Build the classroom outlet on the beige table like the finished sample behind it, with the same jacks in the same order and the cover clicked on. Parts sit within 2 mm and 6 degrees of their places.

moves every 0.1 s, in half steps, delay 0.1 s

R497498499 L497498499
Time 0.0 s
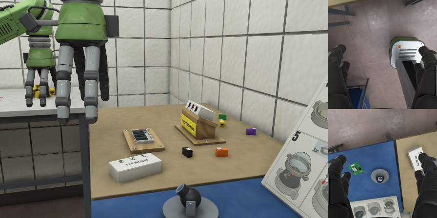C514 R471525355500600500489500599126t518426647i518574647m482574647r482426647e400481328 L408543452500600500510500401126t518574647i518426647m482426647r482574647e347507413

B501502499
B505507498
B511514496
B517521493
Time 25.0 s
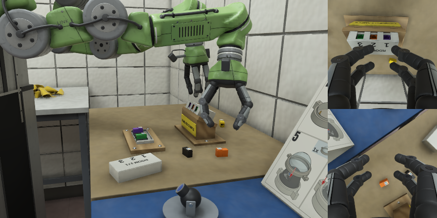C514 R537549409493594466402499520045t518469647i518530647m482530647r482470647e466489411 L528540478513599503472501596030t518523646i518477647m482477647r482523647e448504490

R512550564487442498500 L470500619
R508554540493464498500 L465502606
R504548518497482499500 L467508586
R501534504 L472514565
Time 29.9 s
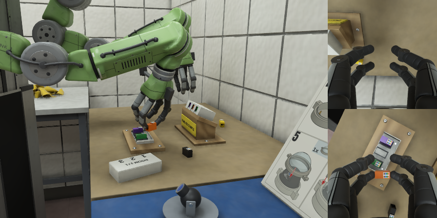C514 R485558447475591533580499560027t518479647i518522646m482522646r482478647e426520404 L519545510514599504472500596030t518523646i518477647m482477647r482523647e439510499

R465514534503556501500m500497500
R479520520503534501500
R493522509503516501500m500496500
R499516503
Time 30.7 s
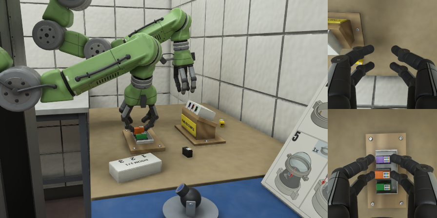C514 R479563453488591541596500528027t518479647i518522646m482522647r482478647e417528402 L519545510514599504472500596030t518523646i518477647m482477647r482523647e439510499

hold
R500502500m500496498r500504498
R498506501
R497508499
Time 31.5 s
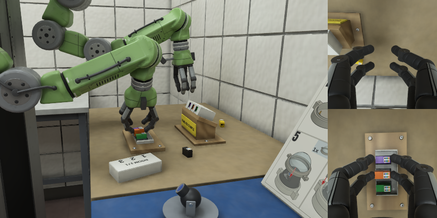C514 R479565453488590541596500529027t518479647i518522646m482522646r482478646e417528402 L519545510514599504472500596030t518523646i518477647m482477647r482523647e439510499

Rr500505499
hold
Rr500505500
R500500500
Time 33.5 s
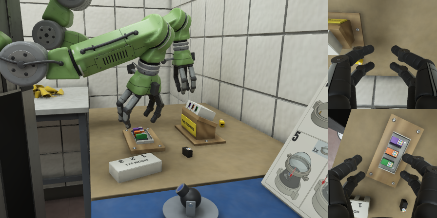C514 R481556436478595520565499576073t518455647i518544647m482544647r482456647e422510403 L519545510514599504472500596030t518523646i518477647m482477647r482523647e439510499

R505506418490418482500e487496494
R504508416491418482500e478508491
R504508416495418480500e471516489 Le502500499
R502510416497420480500
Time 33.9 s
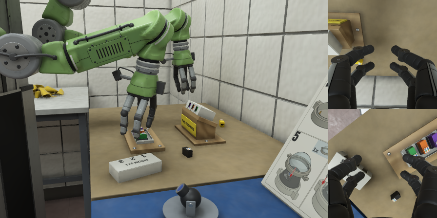C514 R483557418484599503511499599074t518455647i518545646m482545647r482455646e417511401 L519545510514599504472500596030t518523646i518477647m482477647r482523647e439509499

R502514421500422481500
R502514429501430485500
R503516442502444489500
R502520459503462490500
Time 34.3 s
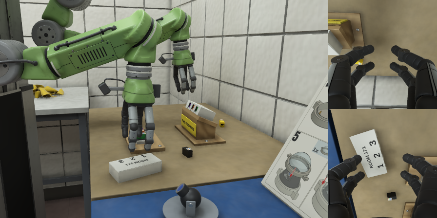C514 R484559402496600499458499591074t518455647i518545646m482545647r482455646e410513399 L519545510514599504472500596030t518523646i518477647m482477647r482523647e439509499

R500522477502478493500
R499516490499490498500
R497506497
hold
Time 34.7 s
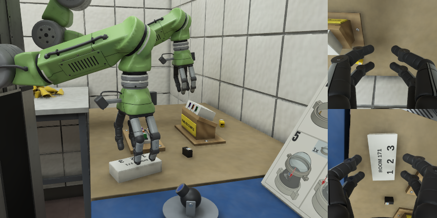C514 R484563398500600500445500584074t518455647i518545646m482545647r482455646e409515399 L519545510514599504472500596030t518523646i518477647m482477647r482523647e439509499

R498500501
hold
R498508501
R496524501
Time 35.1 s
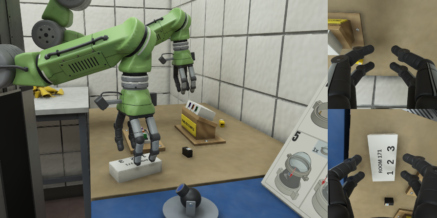C514 R484564398500600500445500584074t518455647i518545646m482545647r482455646e409516399 L519545510514599504472500596030t518523646i518477647m482477647r482523647e439509499

R496534501
R496534501
R498526501t500506500i500494500m500494500r500506500
R497516499t500511500i500489500m500489500r500511500
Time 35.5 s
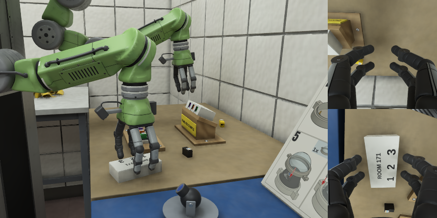C514 R484570398499600500445500584074t518455647i518545646m482545647r482455646e408519399 L519545510514599504472500596030t518523646i518477647m482477647r482523647e439509499

R497508499t500501500i500498500m500498500r500502500
Rt500510498i500485498m500485498r500515498
Rt500503500i500498500m500498500r500502500
Rt500505500i500496500m500496500r500504500
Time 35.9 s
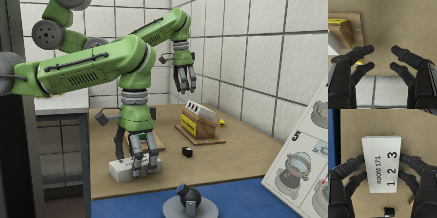C514 R484572398500600500446500584054t518464646i518535646m482535646r482465646e408519399 L519545510514599504472500596030t518523646i518477647m482477647r482523647e439509499

Rt500509499i500485498m500485498r500515498
Rt500522494i500466490m500466490r500534490
R498492501t500531489i500456481m500455481r500544481
R498478501t500527491i500462485m500462485r500539485
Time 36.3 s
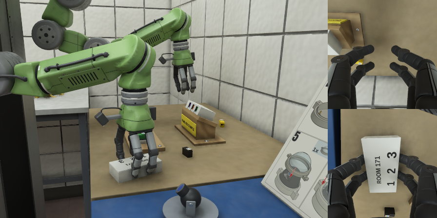C514 R484572398500600500446500584051t518466646i518533646m482533646r482466646e408519399 L519545510514599504472500596030t518523646i518477647m482477647r482523647e439509499

R498462511499494498500t500522494i500468489m500468489r500533489
R497448529500480500500t500518495i500473492m500473492r500528492
R497448556500462500500t500516496i500476493m500476493r500524493e509480501
R495458582500444500500t500514497i500478494m500478494r500522494e513492502 Le500498500
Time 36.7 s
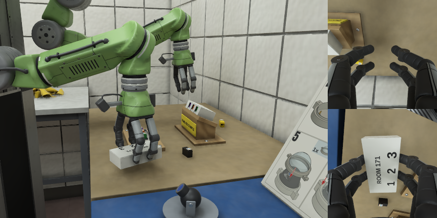C514 R484562404500600500434500575051t518466646i518533646m482533646r482466646e408515399 L519545509514599504472500596030t518523646i518477647m482477647r482523647e439509499

R494472598500434500500t500514497i500479495m500479495r500521495e517492505
R494480604503430501500e522494509
R495486606503428501500r500522495e528498513
R493492606502428499500e530498519
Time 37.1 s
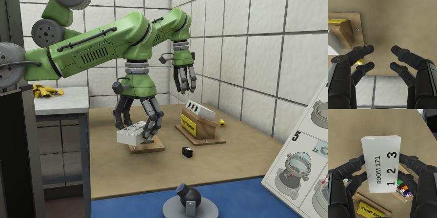C514 R483558426500600500406500534051t518466646i518533646m482533646r482466646e413515401 L519545510514599504472500596030t518523646i518477647m482477647r482523647e439509499

R494494602502430499500e531494523
R494496598502434499500
R496502584502442499500
R496510565503454501500
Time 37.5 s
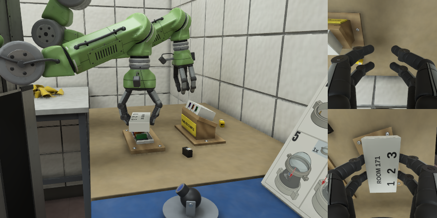C514 R482557446500600499401500486051t518466646i518533646m482533646r482466646e419513406 L519545510514599504472500596030t518523646i518477647m482477647r482523647e439509499

R496516544503468501500
R498520520502484499500
R498518505
hold
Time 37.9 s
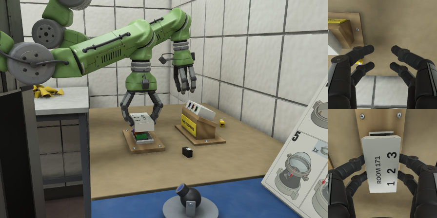C514 R482561452500600500404500472051t518466646i518533646m482533646r482466646e421515408 L519545510514599504472500596030t518523646i518477647m482477647r482523647e439509499

hold
hold
R501502491
R504508482
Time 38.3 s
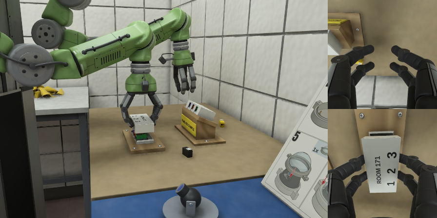C514 R482561452500600500404500472051t518466646i518533646m482533646r482466646e421515408 L519545510514599504472500596030t518523646i518477647m482477647r482523647e439509499

R503514484
R500518494
R497518499
R498518501
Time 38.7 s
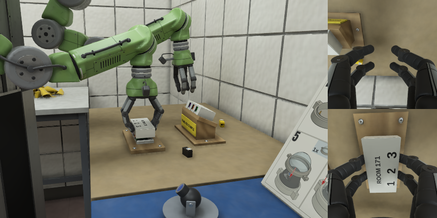C514 R483565450500600500404500472051t518466646i518533646m482533646r482466646e420516407 L519545510514599504472500596030t518523646i518477647m482477647r482523647e439509499

R498518501
R497516499
R497518499
R499518498
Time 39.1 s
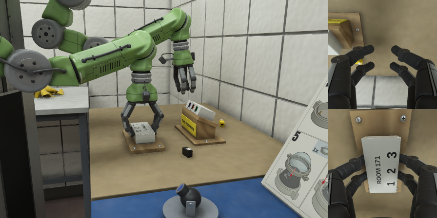C514 R483569450500600500404500472051t518466646i518533646m482533646r482466646e420519407 L519545510514599504472500596030t518523646i518477647m482477647r482523647e439509499

R499518498
R499524496
R497528497
R499530496
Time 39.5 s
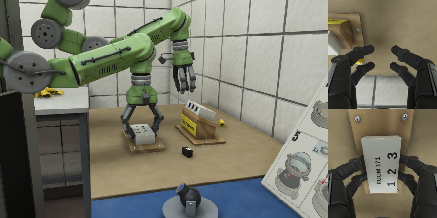C514 R483570450501600501404501472051t518467646i518534646m482534646r482467646e420519407 L519545510514599504472500596030t518523646i518477647m482477647r482523647e439509499

Rt500514497i500478495m500477495r500522495
hold
R496518495t500514497i500476495m500476495r500523495
R496508495
R499500496t500515497i500476494m500475494r500524494
R499496496t500516497i500475494
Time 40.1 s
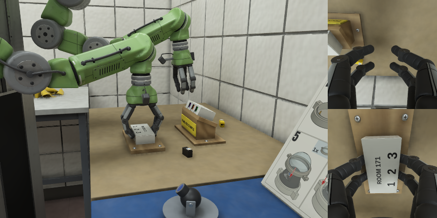C514 R483569450500600501404500472051t518467646i518534646m482534646r482467646e420519407 L519545510514599504472500596030t518523646i518477647m482477647r482523647e439509499

R497496497
hold
R499496496
Rt500516496i500477494m500477494r500524494
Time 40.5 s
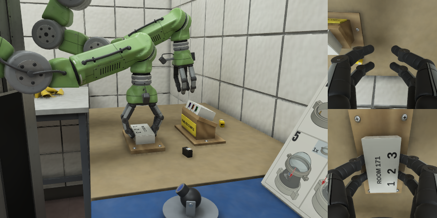C514 R483569450500600500404500472051t518466646i518533646m482534646r482466646e420519407 L519545510514599504472500596030t518523646i518477647m482477647r482523647e439509499

Rt500512497i500483496m500482496r500518496
R499498496t500504499i500494499m500494499r500506499
Rt500499500i500501500m500501500r500499500
Rt500499500i500501500m500501500r500499500
Rt500498500i500502500m500502500r500499500
Rt500498500i500502500m500502500r500498500
R497498499t500495500i500505500m500505500r500495500
R497484499t500492500i500509500m500509500r500491500
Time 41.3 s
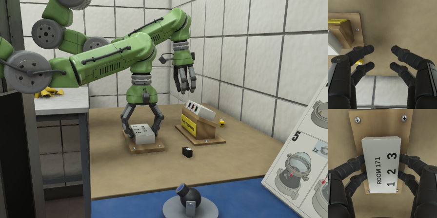C514 R483569450500600500404500472058t518463646i518537646m482537646r482463646e420519407 L519545510514599504472500596030t518523646i518477647m482477647r482523647e439509499

R497468499
R499446492
R501428478
R501426449e493472487
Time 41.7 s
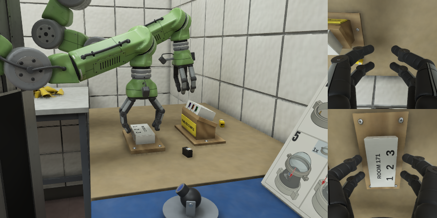C514 R483561449500600501404501472073t518455646i518544646m482545646r482455646e420514406 L519545510514599504472500596030t518523646i518477647m482477647r482523647e439509499

R495436419e482484479
R471454413e460492470
R442470425e437492465
R418488467e433496466
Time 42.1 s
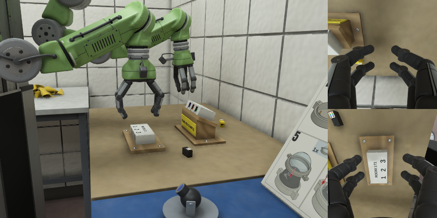C514 R479549434501600501404501472074t518455646i518545646m482545646r482455646e411512400 L519545510513599504472500596030t518523646i518477647m482477647r482523647e438508499

R412498510e442500469
R426512530
R447520529
R469524520
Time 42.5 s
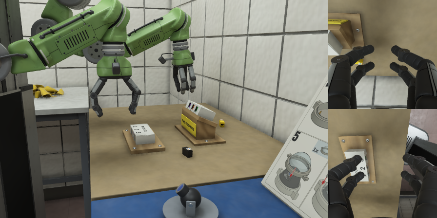C514 R464549435501600500404501472074t518455646i518545646m482545646r482455646e402514395 L519545510514599504472500596030t518523646i518477647m482477647r482523647e439509499

R486522507
R496514499
hold
hold
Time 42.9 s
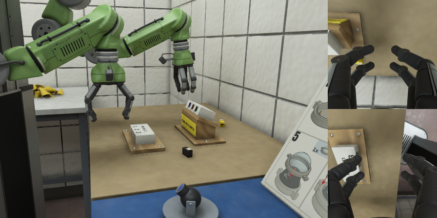C514 R461553436500600500404500472074t518455646i518545646m482545646r482455646e402516394 L519545510514599504472500596030t518523646i518477647m482477647r482523647e439509499

hold
hold
R498500501
hold
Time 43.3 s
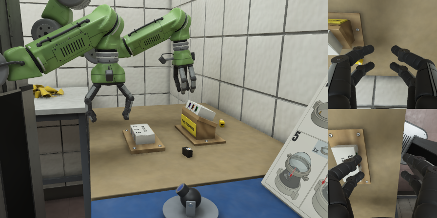C514 R461553437500600500404500472074t518455646i518545646m482545646r482455646e402516394 L519545510514599504472500596030t518523646i518477647m482477647r482523647e439509499

R498500501
hold
hold
hold
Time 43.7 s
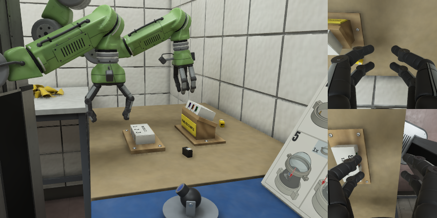C514 R461553437500600500404500472074t518455646i518545646m482545646r482455646e402516394 L519545510514599504472500596030t518523646i518477647m482477647r482523647e439509499

done
